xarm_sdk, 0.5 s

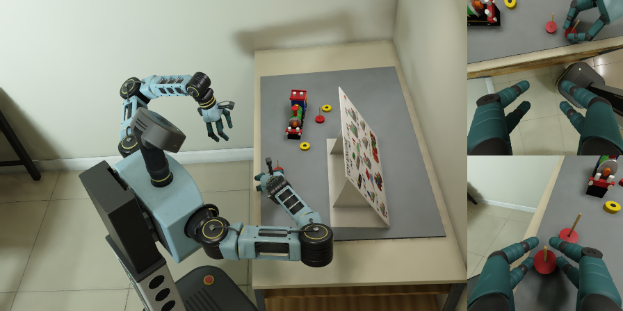R 430 -11 823, 33 70 -63, 91 -42 1, 14, tips 19 -17 129, 19 13 128, -19 25 131, -19 -24 131. L 382 171 968, 16 -20 -97, -77 -64 0, 46, tips 19 31 131, 19 -31 131, -19 -32 131, -19 32 131. Base. Camera -253 -981 2213, 34 60 -72, 79 -60 -13
right.set_servo_cartesian([429.7, -11.1, 823.1, 179.4, -50.6, 65.7])
right.set_gripper_position(107)
right.move_thumb(18.6, -16.7, 129.0)
right.move_index(18.6, 13.5, 127.9)
right.move_middle(-18.6, 24.6, 130.9)
right.move_ring(-18.6, -24.4, 130.8)
left.set_servo_cartesian([382.3, 170.9, 968.0, 179.9, -15.0, -50.0])
left.set_gripper_position(353)
left.move_thumb(18.6, 31.5, 131.3)
left.move_index(18.6, -31.1, 130.7)
left.move_middle(-18.6, -31.6, 131.1)
left.move_ring(-18.6, 31.7, 131.2)
base.move(0.0, 0.0, 0.0)

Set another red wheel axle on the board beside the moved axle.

right.set_servo_cartesian([429.6, -9.9, 814.4, 179.3, -50.8, 65.8])
right.set_gripper_position(105)
right.move_thumb(18.6, -16.6, 129.0)
right.move_index(18.6, 13.2, 127.8)
right.move_middle(-18.6, 12.3, 127.5)
right.move_ring(-18.6, -13.1, 127.5)
left.set_servo_cartesian([382.2, 170.7, 968.1, 179.9, -15.0, -50.0])
left.set_gripper_position(356)
left.move_thumb(18.6, 31.6, 131.0)
left.move_index(18.6, -31.4, 130.8)
left.move_middle(-18.6, -31.3, 131.1)
left.move_ring(-18.6, 31.4, 131.2)
